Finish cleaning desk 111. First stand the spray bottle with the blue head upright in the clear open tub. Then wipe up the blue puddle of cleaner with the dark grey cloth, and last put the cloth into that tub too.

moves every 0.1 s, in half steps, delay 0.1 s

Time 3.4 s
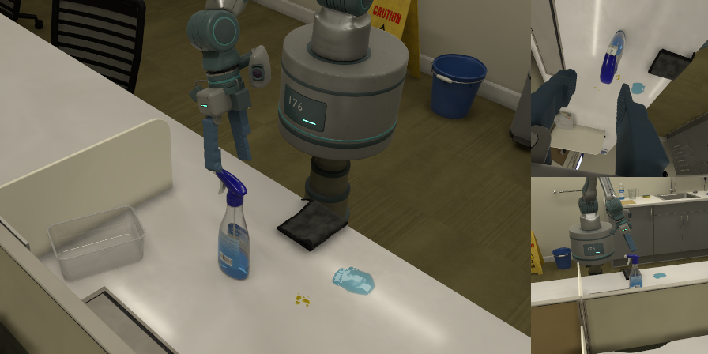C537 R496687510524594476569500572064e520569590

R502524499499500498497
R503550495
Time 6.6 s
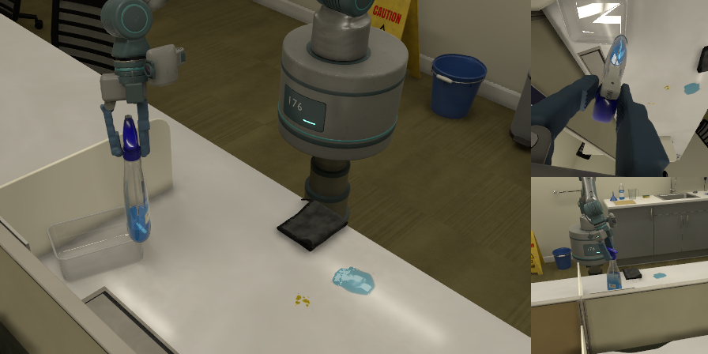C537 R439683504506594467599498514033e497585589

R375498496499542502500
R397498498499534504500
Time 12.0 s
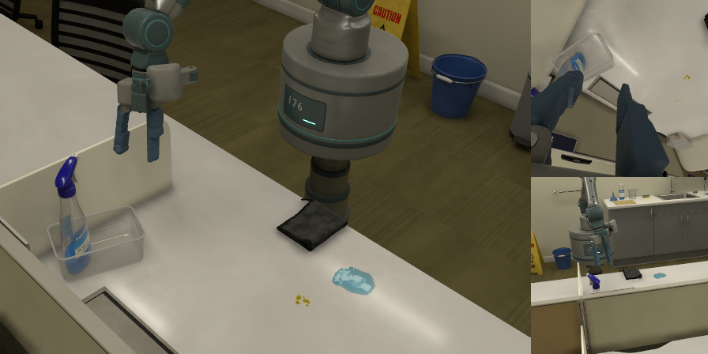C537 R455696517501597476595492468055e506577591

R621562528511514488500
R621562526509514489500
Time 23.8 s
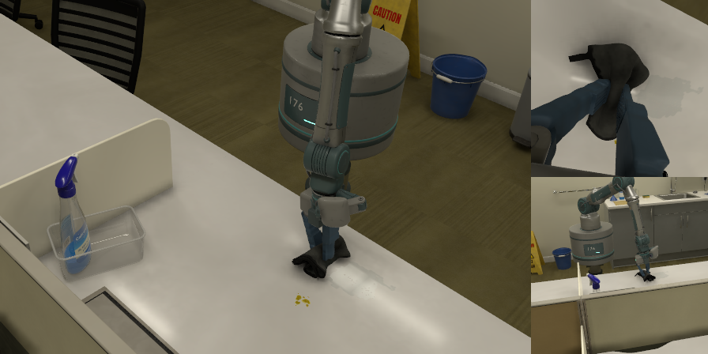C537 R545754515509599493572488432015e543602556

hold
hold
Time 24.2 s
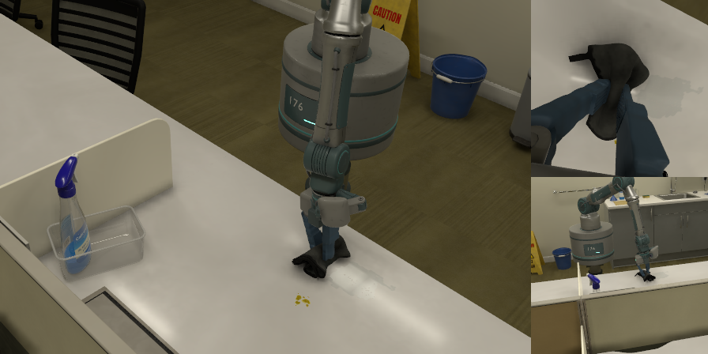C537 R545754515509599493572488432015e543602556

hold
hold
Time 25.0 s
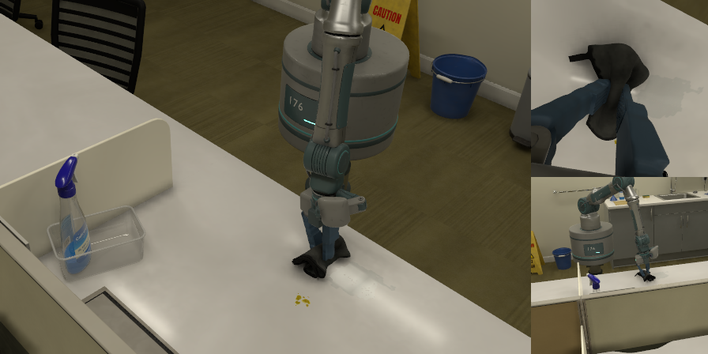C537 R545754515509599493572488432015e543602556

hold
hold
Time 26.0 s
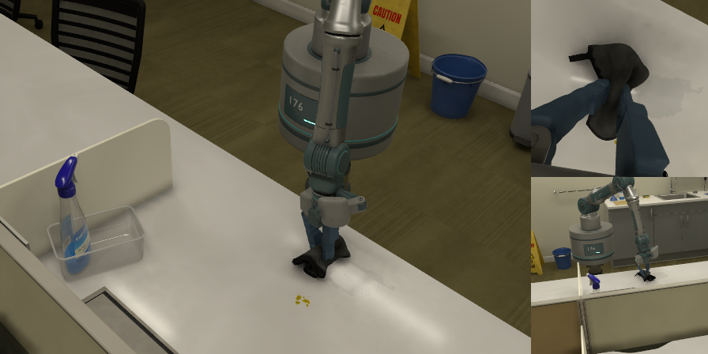C537 R545754515509599493572488432015e543602556

R495490506
R489476505501502502500
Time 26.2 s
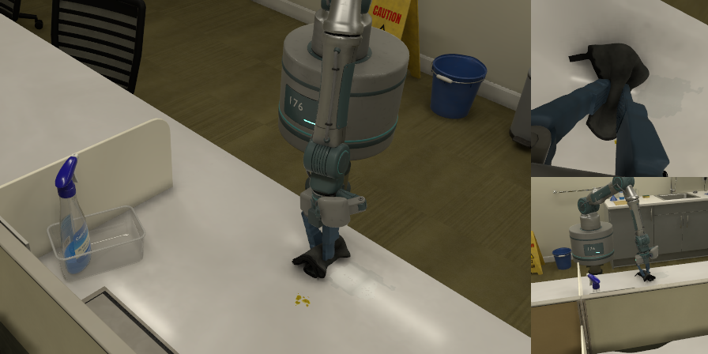C537 R544754515509599493572488432015e543601556

R473452506501506504500
R453434504501508504500
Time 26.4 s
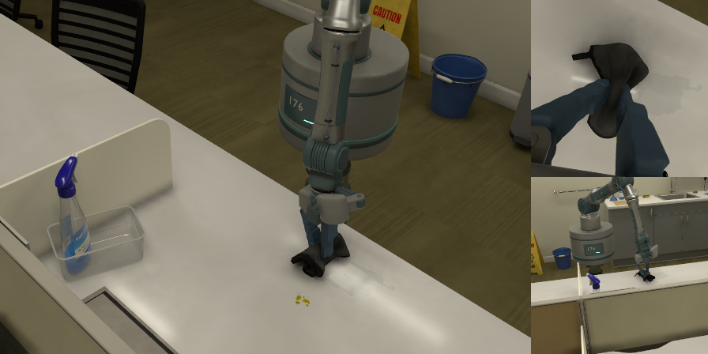C537 R542750516508599493571489431015e542598558

R421430501502510506500
R394440503502510506500
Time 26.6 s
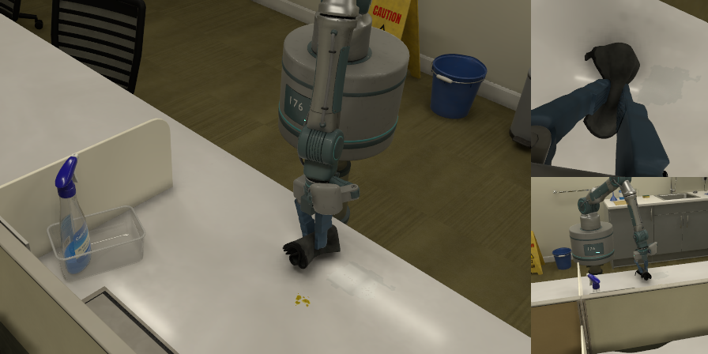C537 R536743515507600493569490429015e539593561

R375452501502512508500
R368460501502512508500
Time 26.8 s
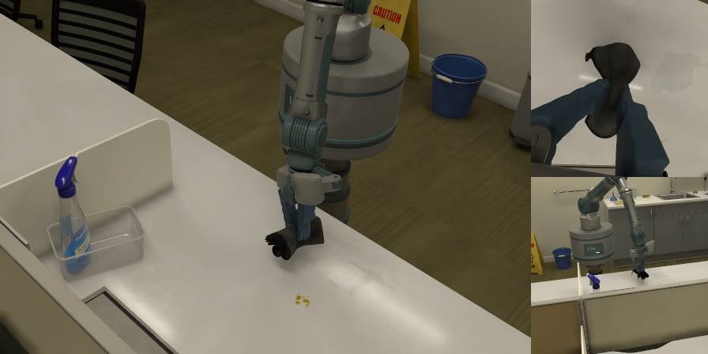C537 R527739515505600493568491427015e535591563

R368464501500512508500
R369466502500512508500
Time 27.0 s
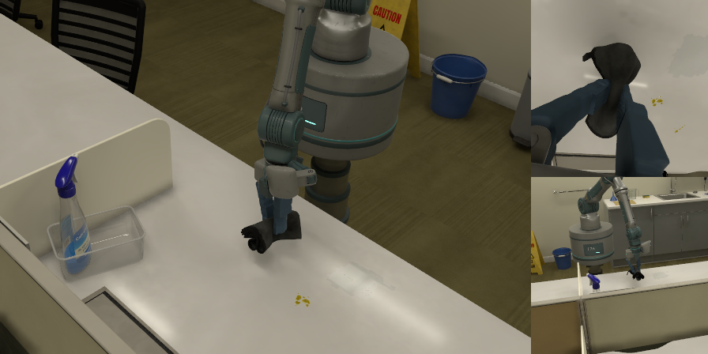C537 R510735515502600493564493424015e526589567

R369466502500512508500
R368466501500512508500
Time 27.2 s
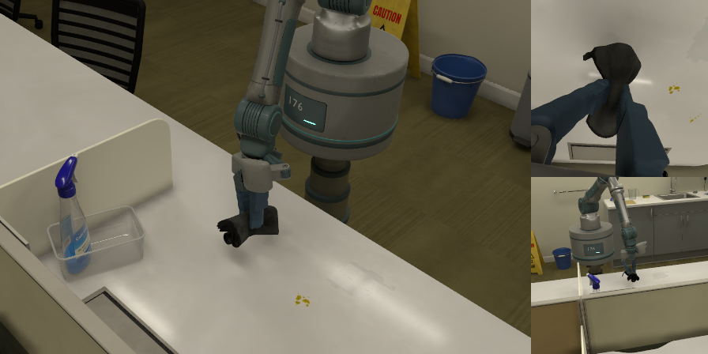C537 R497732515500600493561495421015e520589570

R368470499500512508500
R366474499499512509500
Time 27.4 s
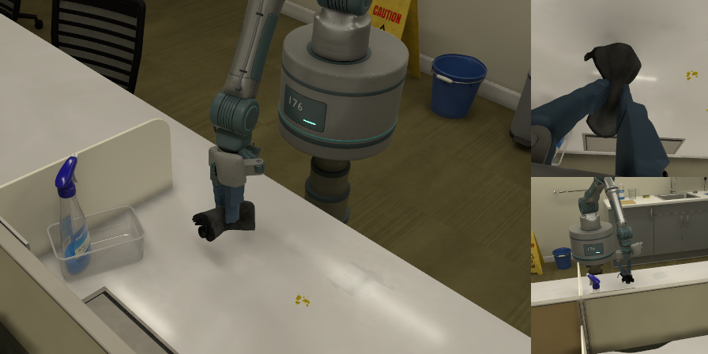C537 R484729514498600493558496419015e514590572

R366480501499512509500
R366484501499512509500
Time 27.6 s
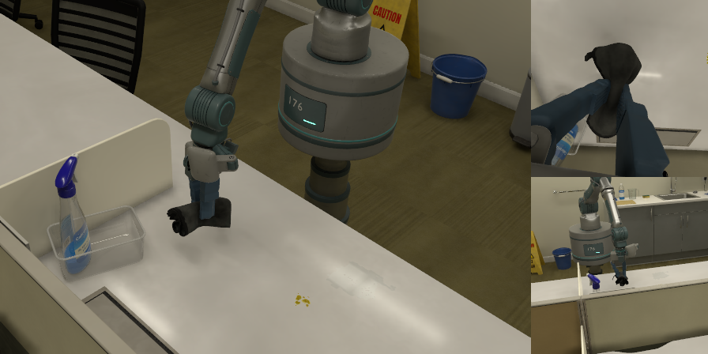C537 R470727514495600493555497417015e508592574

R366490501500512508500
R368494501500512506500
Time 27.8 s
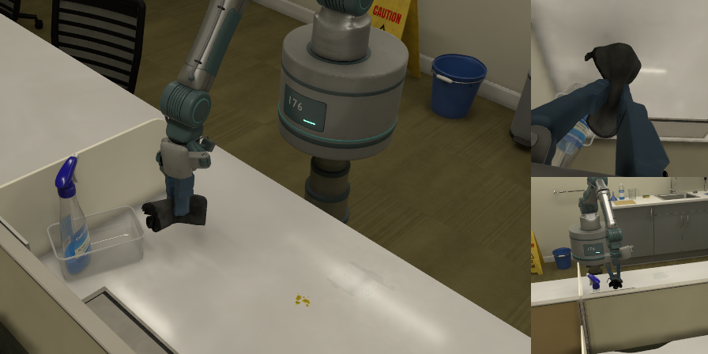C537 R457726514493600494552498415015e502596575

R383498500498510507500
R402498501498510507500
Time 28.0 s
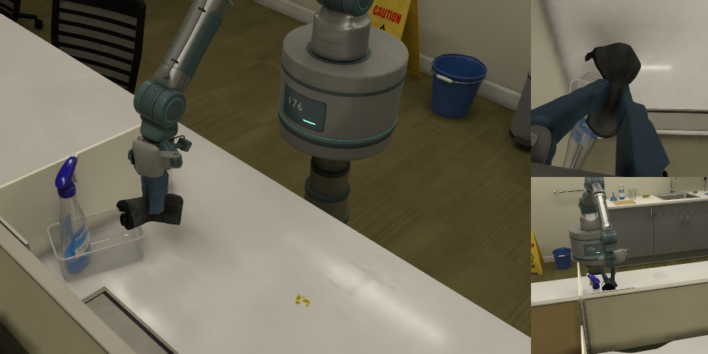C537 R444726514491599494549499413015e497601576

R431498500
R458498500499504504500
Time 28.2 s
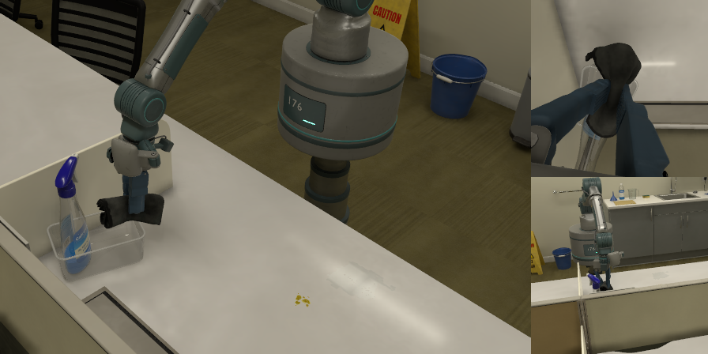C537 R436726514489599494547499412015e494605577

R482500501
R496498499499502502500
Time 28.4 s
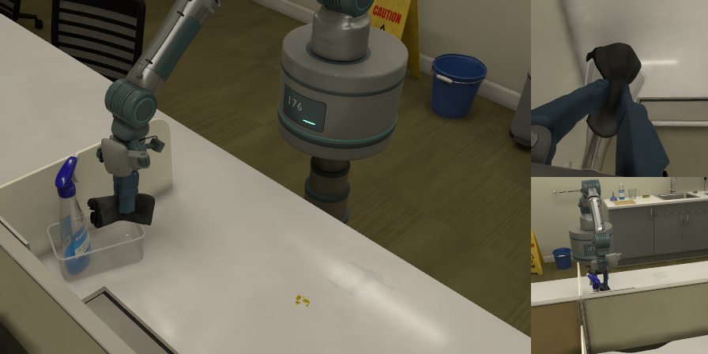C537 R433726514488599493547500412015e493606577

hold
hold
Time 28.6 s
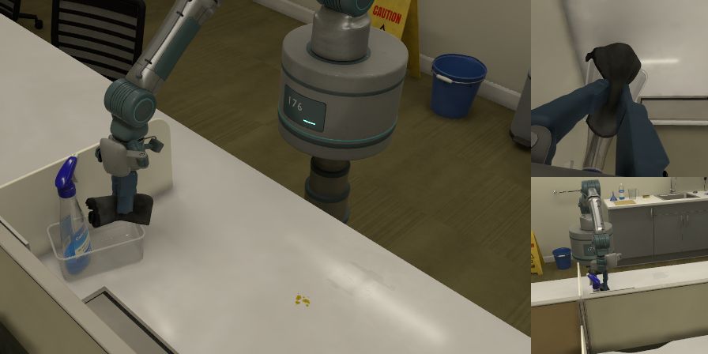C537 R433726514488599493547500411015e493606577

hold
hold
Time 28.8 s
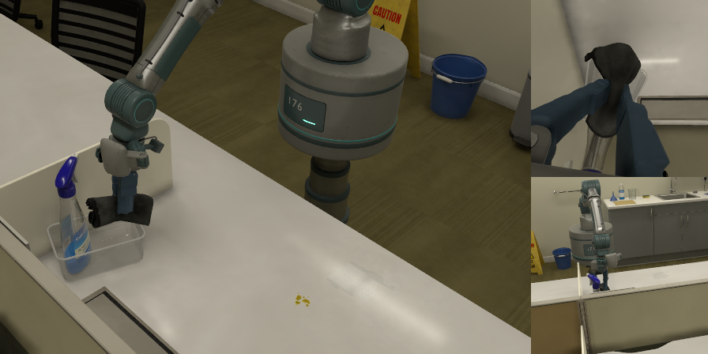C537 R433726514488599493547500412015e493606577

hold
R504496501
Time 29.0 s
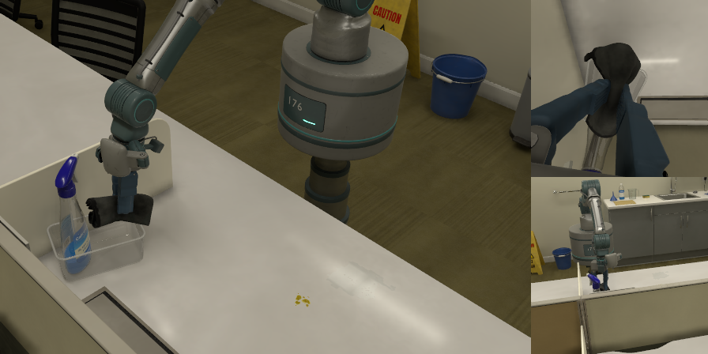C537 R433726514488599493547500412015e493606577

hold
hold
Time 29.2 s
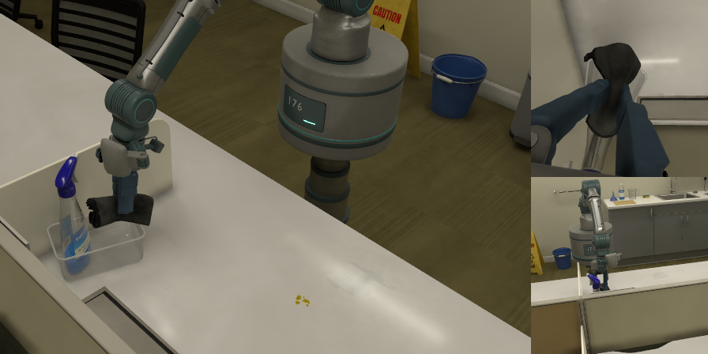C537 R434726513488599493547500412015e493606577

hold
hold
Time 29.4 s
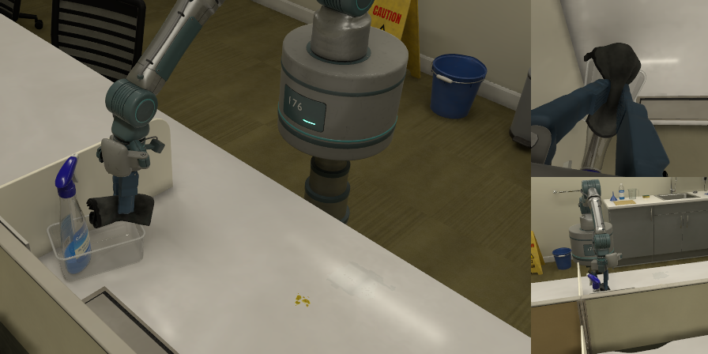C537 R434726513488599493547500412015e493606577

hold
hold
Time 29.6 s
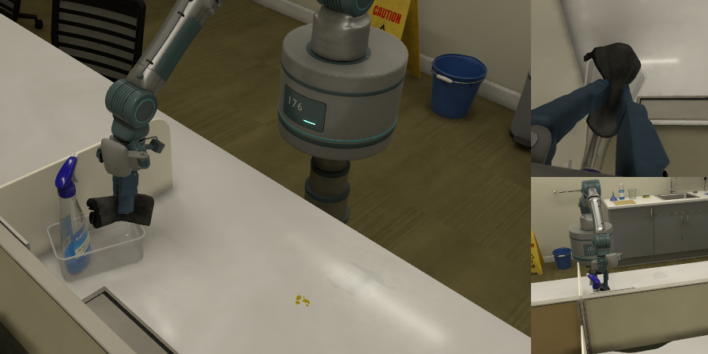C537 R434726513488599493547500412015e493606577

R500510500
R498526501
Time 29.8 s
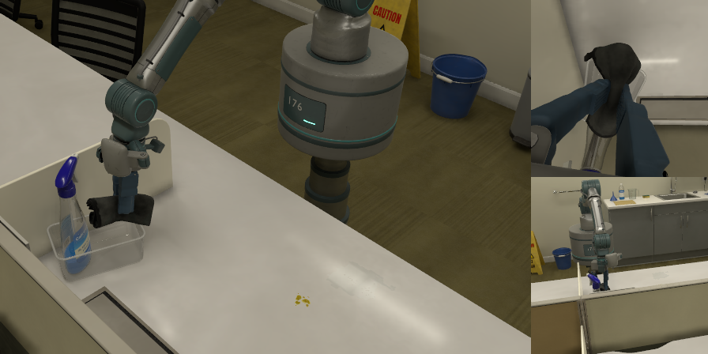C537 R434727513488599493547500412015e493607577

R496550499
R491564499
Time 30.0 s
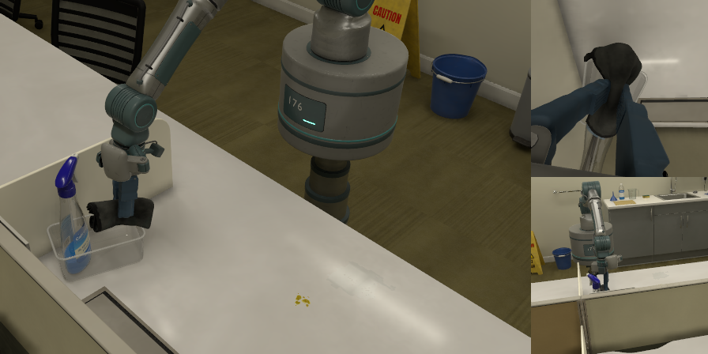C537 R433730513488599493547500412015e492608576

R491574497
R491574497
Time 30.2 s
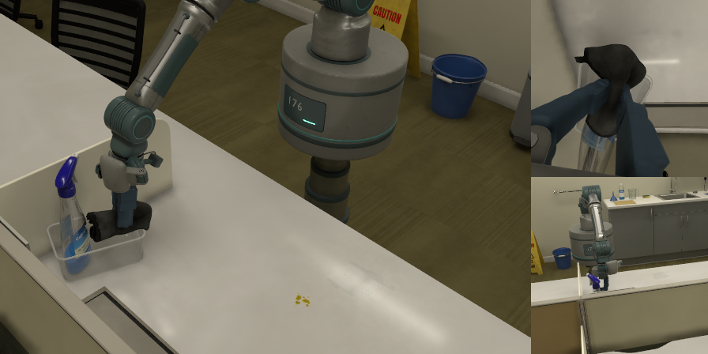C537 R432739513488599494547500412015e490617574

R493566498
R496558499
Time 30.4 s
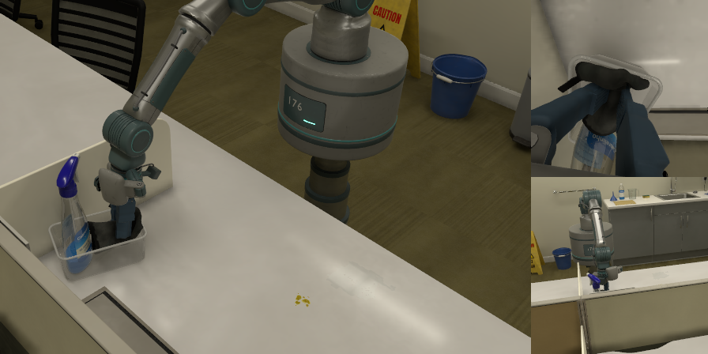C537 R431746512489599494547500411015e489623573

R498540499
R498528501
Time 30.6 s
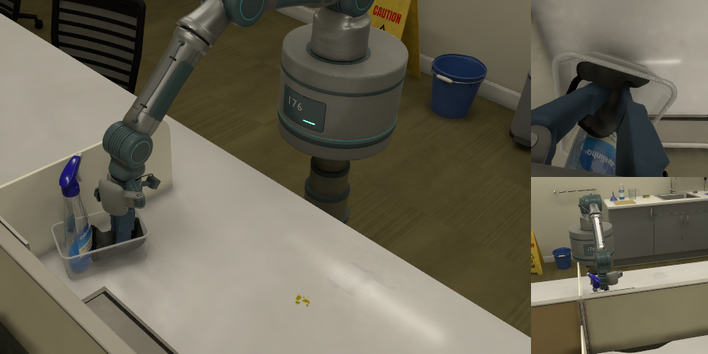C537 R431751512488599494547500411015e488628573

R500512500
hold
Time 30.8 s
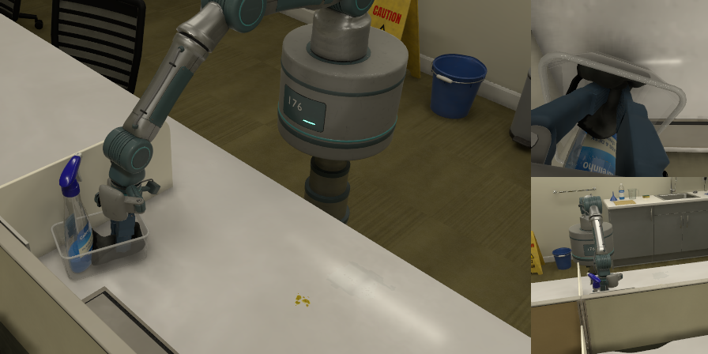C537 R430753512488599493547500411015e488629572

hold
hold
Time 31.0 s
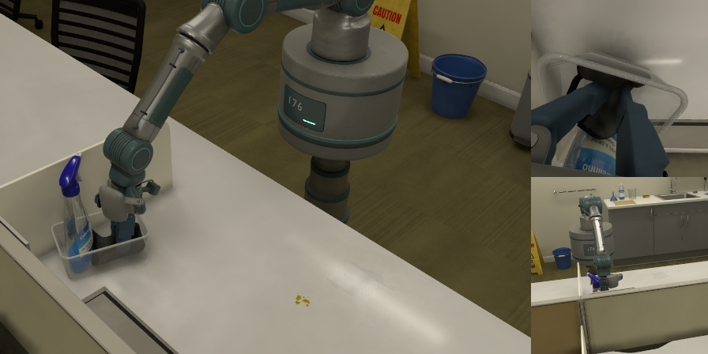C537 R430753512488599493547500411015e488629572

hold
R502496499500502500512
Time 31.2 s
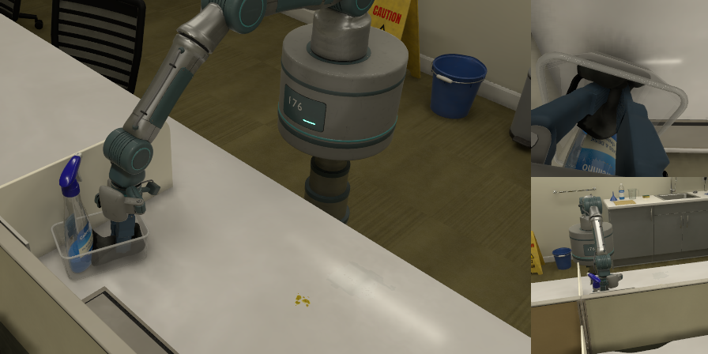C537 R430753512488599493547500411015e488629572

R503494497
R505490496
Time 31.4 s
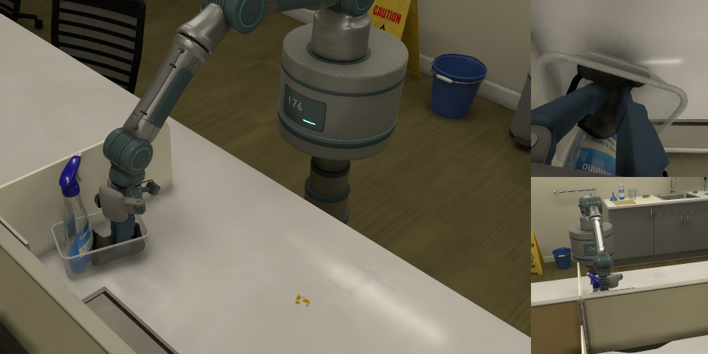C537 R430753511488599494546500411024e488629572

R506486500
R507476502
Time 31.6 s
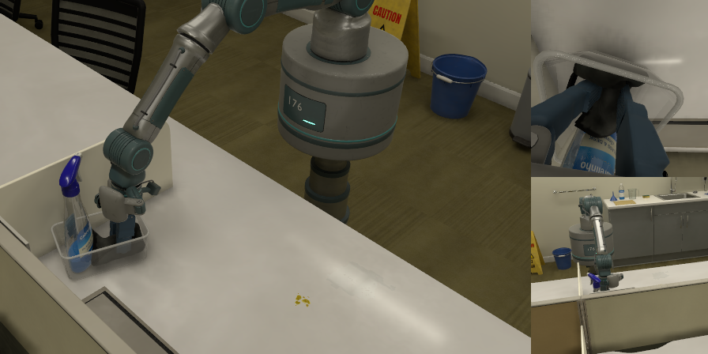C537 R431752511488599494546500411027e488628572

R508466506
R515442508
